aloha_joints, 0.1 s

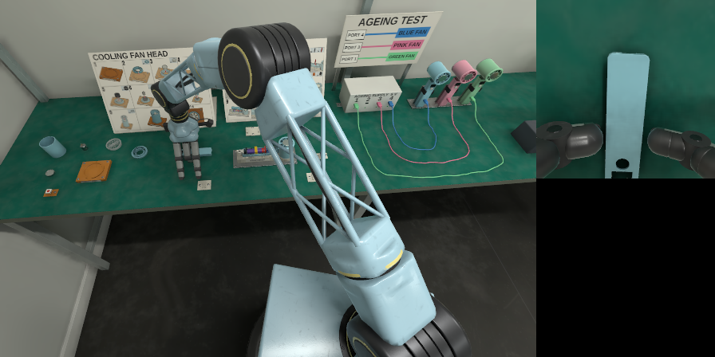R joints -41 55 15 75 -15 52 -136, 585 616 18, -1 -1 -100, -96 -27 1, 36, tips 0 -31 158, 30 125 157, 0 28 160, -30 123 159. Torso joints 458. Camera 9 216 796, 54 10 -83, 18 -98 0
[-0.711, 0.962, 0.262, 1.316, -0.268, 0.910, -2.381, 0.24, 0.000, -0.031, 0.158, 0.030, 0.125, 0.157, 0.000, 0.028, 0.160, -0.030, 0.123, 0.159, 0.458]

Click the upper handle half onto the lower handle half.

[-0.712, 0.962, 0.262, 1.318, -0.269, 0.908, -2.380, 0.17, 0.000, -0.024, 0.158, 0.030, 0.124, 0.157, 0.000, 0.024, 0.160, -0.030, 0.125, 0.157, 0.458]
